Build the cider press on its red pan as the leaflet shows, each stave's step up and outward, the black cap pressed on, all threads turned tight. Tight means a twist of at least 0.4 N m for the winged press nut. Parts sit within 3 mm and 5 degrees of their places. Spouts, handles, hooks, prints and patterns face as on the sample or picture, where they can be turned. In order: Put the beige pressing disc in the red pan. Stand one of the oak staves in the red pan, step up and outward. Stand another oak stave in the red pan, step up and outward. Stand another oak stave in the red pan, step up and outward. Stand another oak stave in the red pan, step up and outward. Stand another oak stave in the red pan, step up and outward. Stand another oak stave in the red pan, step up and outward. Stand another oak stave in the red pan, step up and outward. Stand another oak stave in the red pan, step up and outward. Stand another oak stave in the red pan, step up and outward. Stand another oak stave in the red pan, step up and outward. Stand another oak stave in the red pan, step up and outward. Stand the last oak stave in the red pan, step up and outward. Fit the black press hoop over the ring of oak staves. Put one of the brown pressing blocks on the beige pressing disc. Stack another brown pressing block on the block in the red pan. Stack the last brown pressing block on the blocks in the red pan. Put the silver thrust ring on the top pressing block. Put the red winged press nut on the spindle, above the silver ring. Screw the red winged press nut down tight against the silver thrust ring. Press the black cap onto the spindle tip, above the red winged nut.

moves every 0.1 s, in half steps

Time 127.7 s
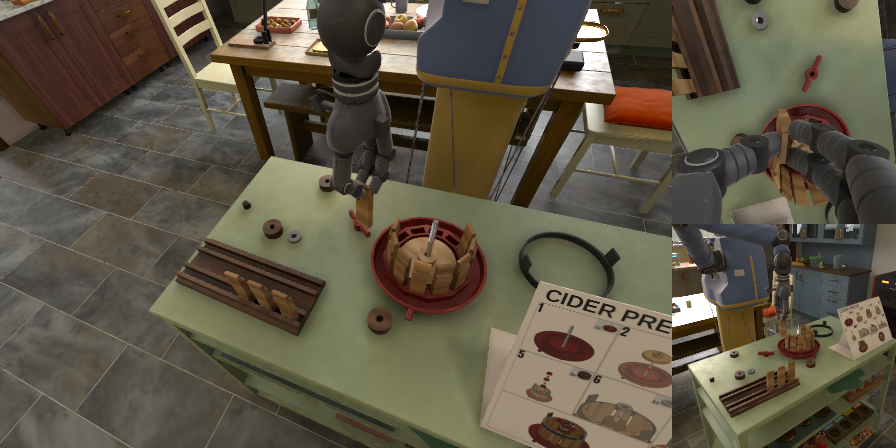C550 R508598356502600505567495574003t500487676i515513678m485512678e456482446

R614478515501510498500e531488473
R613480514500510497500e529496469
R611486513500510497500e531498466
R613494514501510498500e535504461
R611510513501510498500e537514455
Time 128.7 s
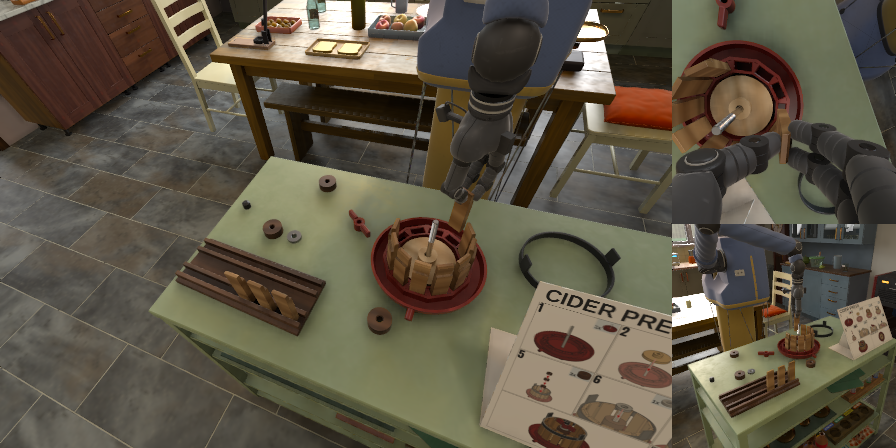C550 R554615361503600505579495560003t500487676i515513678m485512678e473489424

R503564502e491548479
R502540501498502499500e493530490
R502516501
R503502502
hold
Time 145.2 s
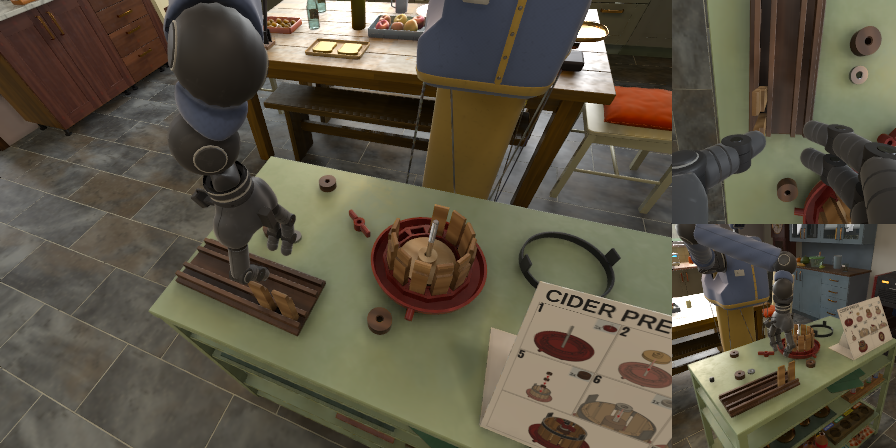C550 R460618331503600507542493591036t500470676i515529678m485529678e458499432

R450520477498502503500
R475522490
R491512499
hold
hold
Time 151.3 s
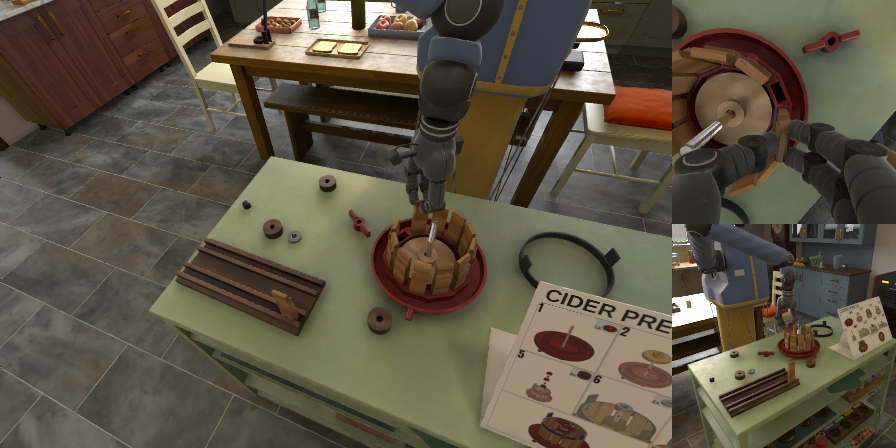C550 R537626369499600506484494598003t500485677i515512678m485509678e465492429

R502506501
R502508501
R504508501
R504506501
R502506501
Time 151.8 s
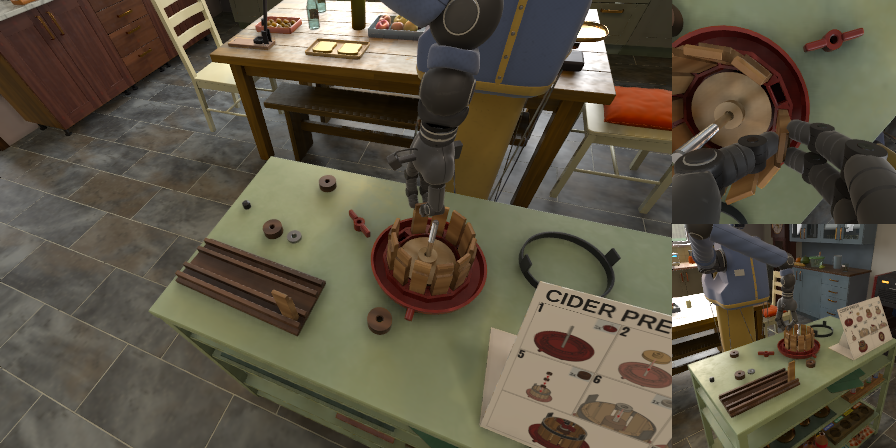C550 R537629369499600506483494598003t500485677i515512678m485509678e465494428

R502508501
hold
hold
R502498501
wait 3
Rt500513495i500491497m500489496
Rt500504499i500497499m500496499
Rt500499500i500501500m500501500
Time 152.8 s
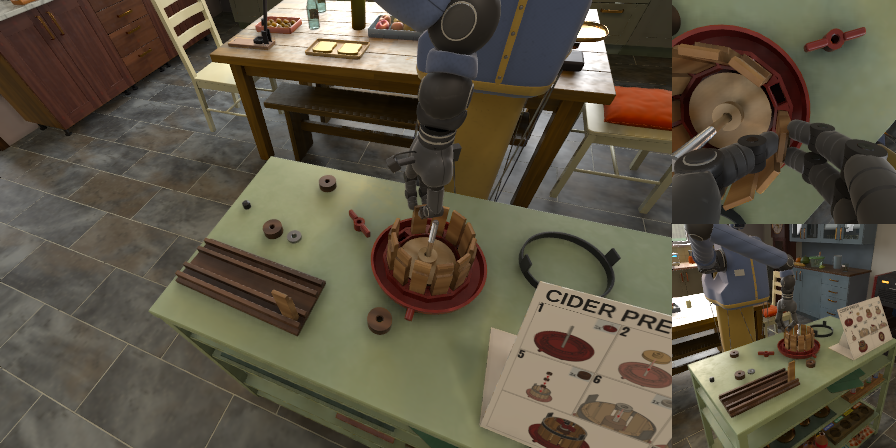C550 R537630369499600506483494598006t500483677i515513678m485511679e464495428

Rt500498500i500502500m500502500
Rt500497499i500503499m500503499
Rt500497499i500503499m500503499
hold
Rt500501500m500505500
Rt500501500
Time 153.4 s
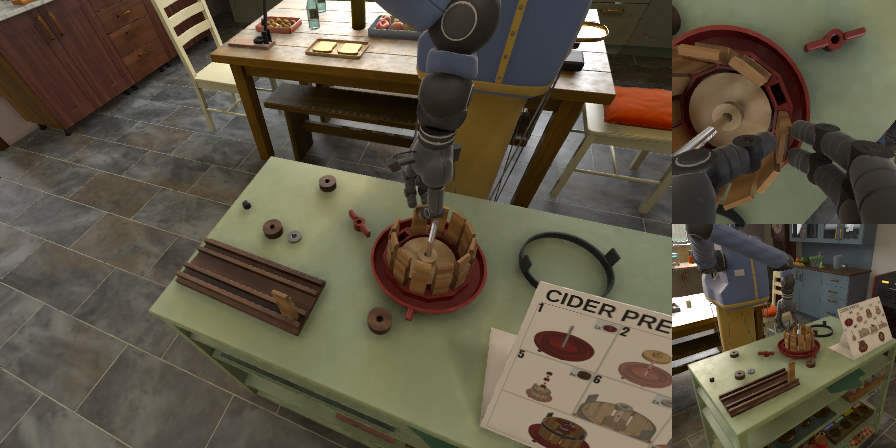C550 R537630369499600506483494598012t500481676i515516677m485515678e464495428

Rm500503500
Rm500501500
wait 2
R504480501t500491500i500510500m500509500
R501462498t500489500i500512500m500511500
R489450492500502500500m500510500e499472519
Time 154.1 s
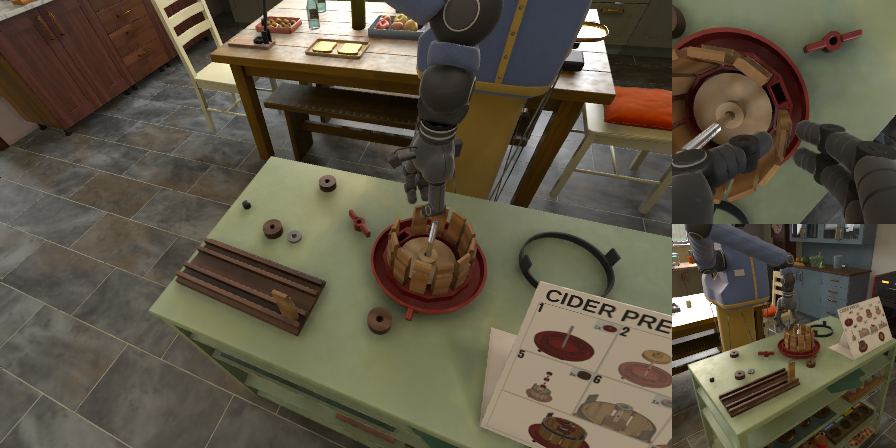C550 R537626369499600506483494598026t500475676i515523677m485523678e464493429

R469452481500506500500
R443460462500512500500
R424474449502518501500
R412484440500522503500
R412490440499522502500e488508506
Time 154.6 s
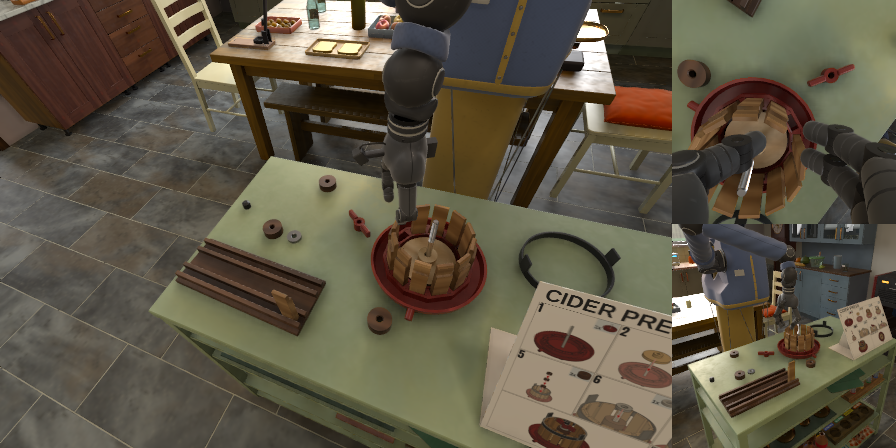C550 R520618358499600507496493600035t500470676i515528678m485529678e461490434

R411492442499520502500e490508503
R411492442499520502500e495514497
R413494443499520502500e499516492
R412496440499520502500
R412498440499520502500
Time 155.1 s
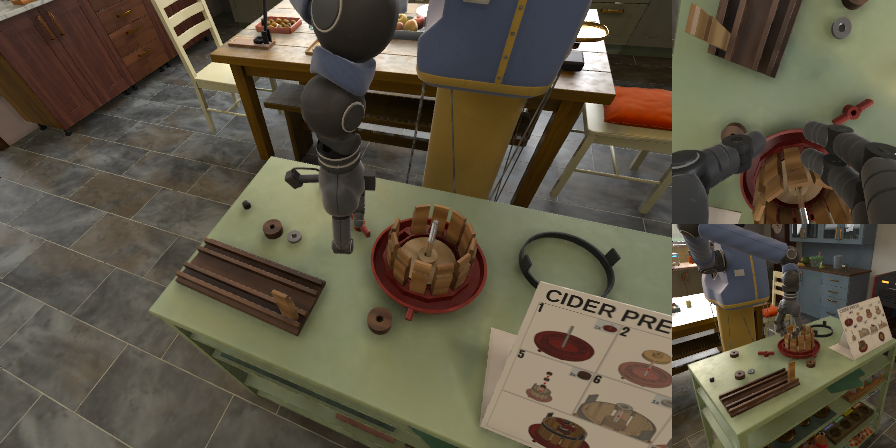C550 R495616342501600507515493599036t500470676i515528678m485529678e460493434

R412498440499520502500
R411500442498520503500
R414504444498520503500
R421510449498522503500
R434516455500520503500
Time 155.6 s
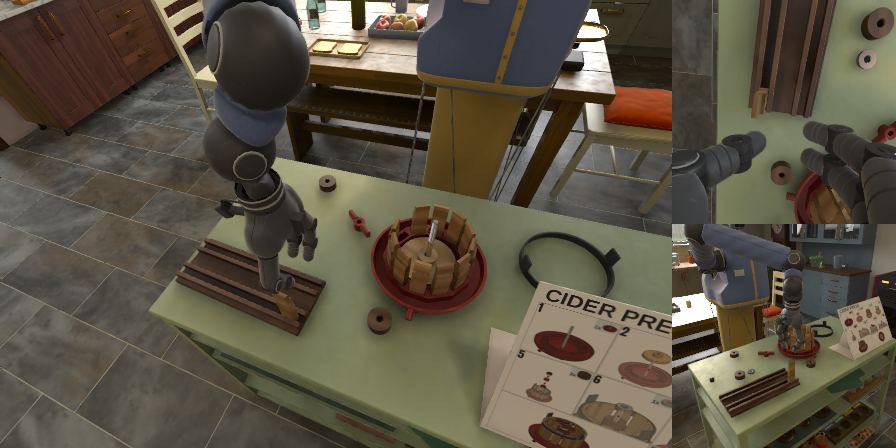C550 R471618326502600506535493594036t500470676i515528678m485529678e462500427

R458520470500516503500
R480518483498510503500
R495512497
R500502503499502502500
hold
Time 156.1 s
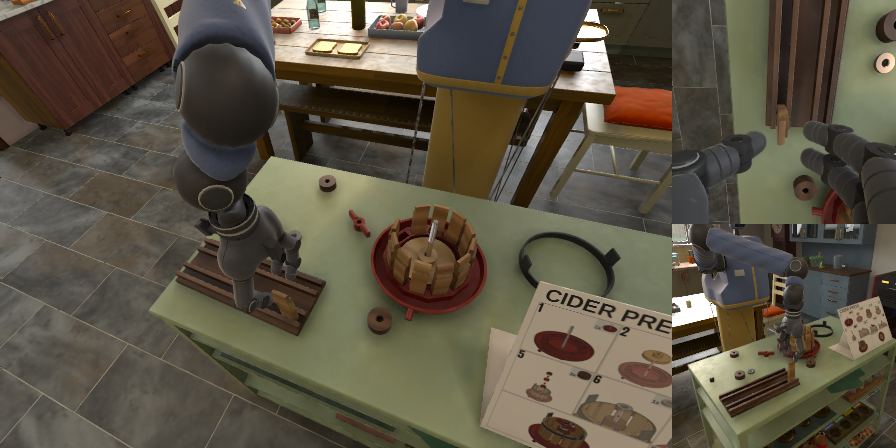C550 R464622321502600506542494590036t500470676i515528678m485529678e464505424

R504496501
hold
hold
R503508502t500504500i500496500m500495500e506508492
R503520502
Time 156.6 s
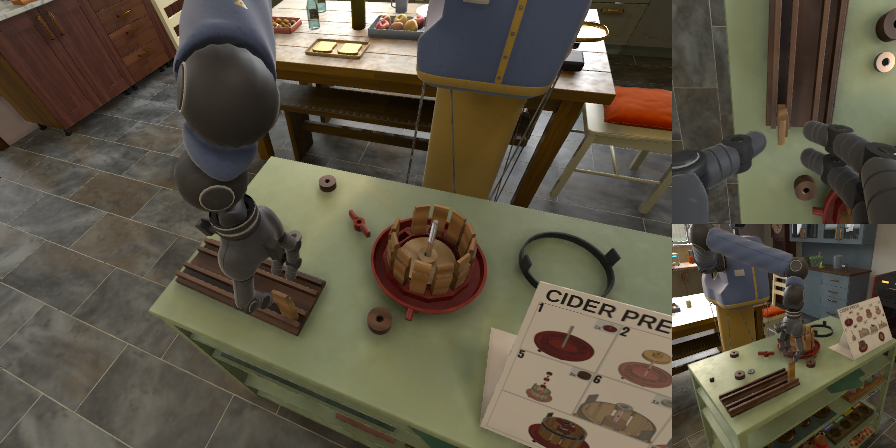C550 R464623321502600506543494590034t500471676i515528678m485528678e464505423

R504530501t500504500m500495500
R503534500t500504500i500496500m500495500
R503530502t500504500m500495500
R503520502t500504500i500496500m500495500
R503508502t500504500i500496500m500495500
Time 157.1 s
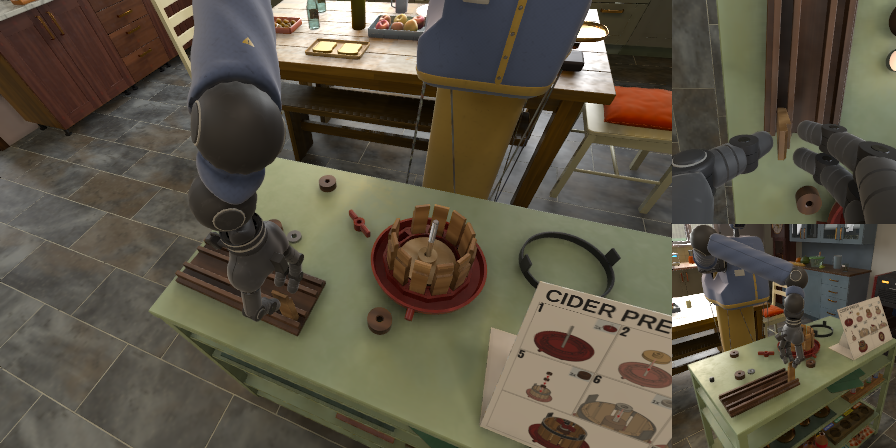C550 R464631321502600506543493590021t500478676i515522678m485520678e463510422

Rt500504500m500495500
Rt500504501i500496501m500495500
Rt500504501i500496501m500495500
Rt500505500i500496500m500495500
Rt500506500i500494500m500495500
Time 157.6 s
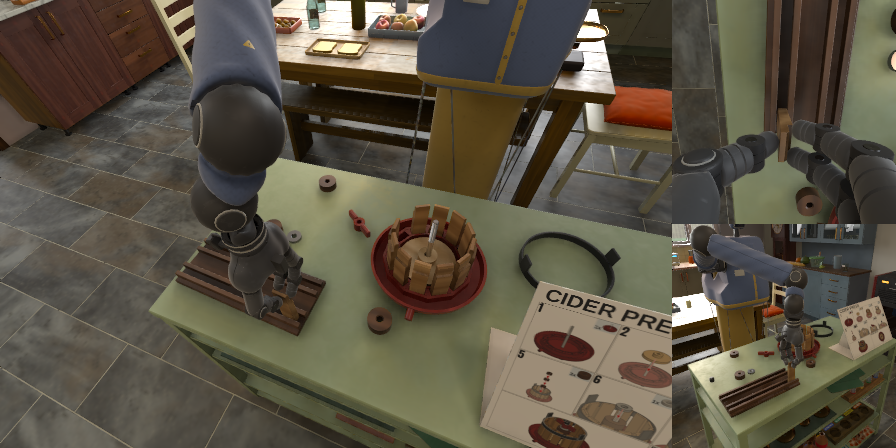C550 R465632321502600506543494590008t500484677i515516678m485513678e463510422

Rt500501500i500494500m500499500
Ri500498500
R502494501t500507497i500496498m500494498
R502482501t500515493i500493496m500489495
R506464502t500519491i500489495m500486494
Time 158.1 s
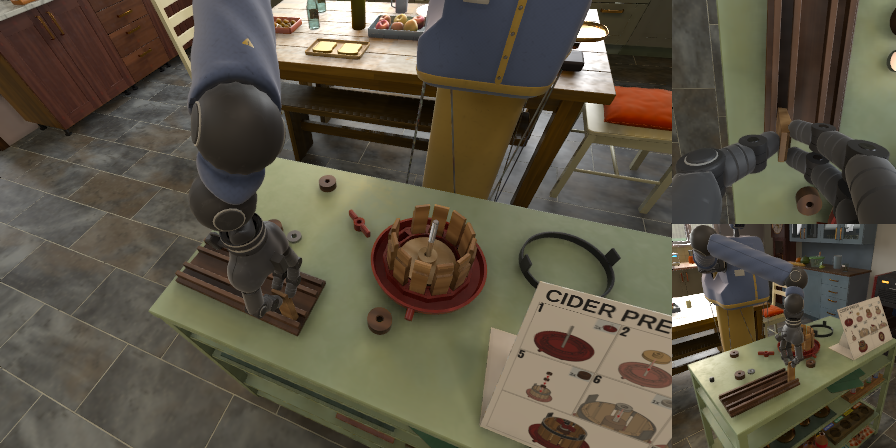C550 R464630321502600506543494590004t500486677i515513678m485512678e463509422

R520444514500496500500
R536432525500490500500
R553432540500480500500t500516493
R567438550500470500500e500444527
R576444556503468500500
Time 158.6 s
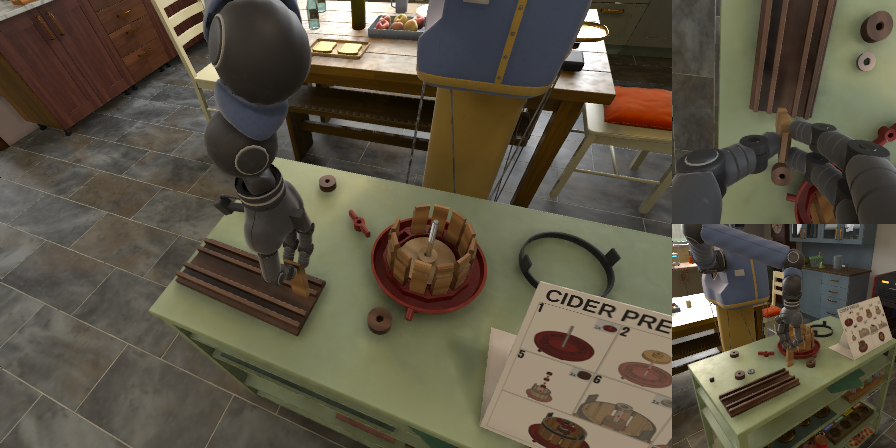C550 R475615329501600506529494595003t500487676i515513678m485511678e462496430

R580448557503466500500
R580452557503468500500
R580454559503468500500
R580454559501468498500
R582454558501466498500e509458521
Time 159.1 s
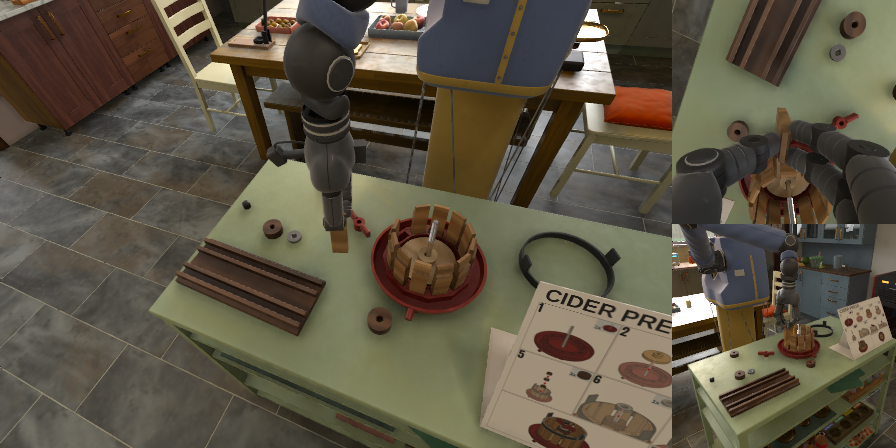C550 R495602345498600506499494600003t500487676i515513678m485511678e461483439

R583456559503466500500
R585460560503468500500
R587470561504468498500
R585486560504468498500
R575514553503466500500e512490496
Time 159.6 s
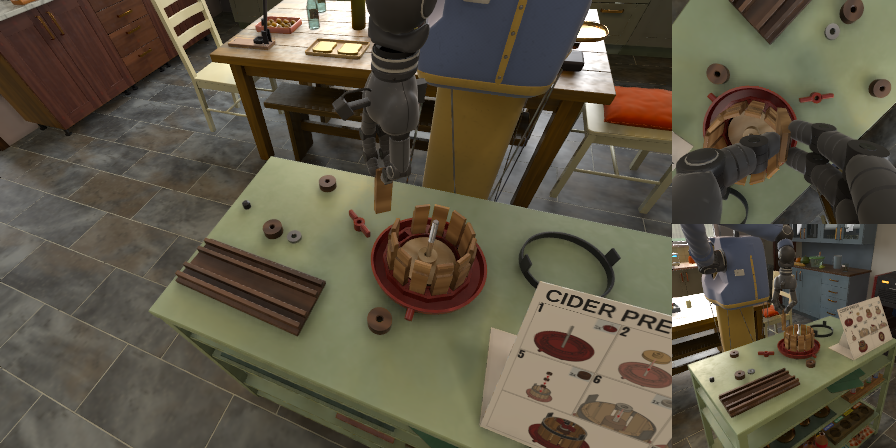C550 R517594361496600507469492595003t500487676i515513678m485511678e465473444

R560542543503466500500
R541572529503468500500
R524590515501468498500
R510592507501470498500
R505580503500476500500e498542469
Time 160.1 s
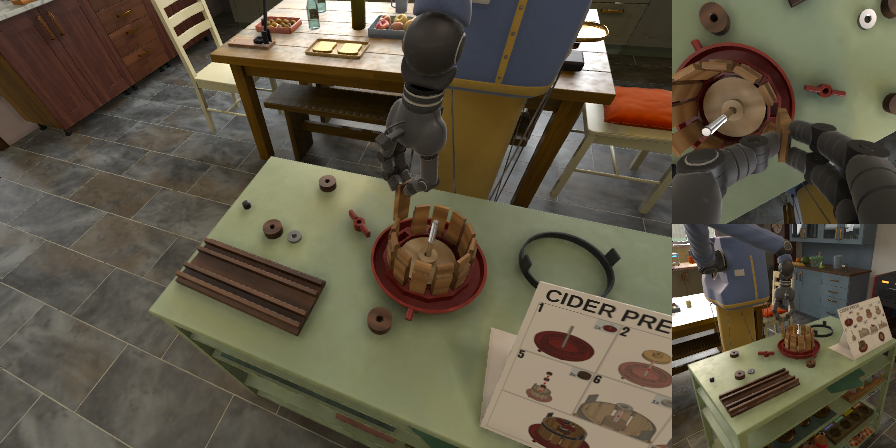C550 R526614367494600507442491581003t500487676i515513678m485511678e466480436

R503556502500486500500e501528478
R504532501498494499500
R502514501
hold
hold
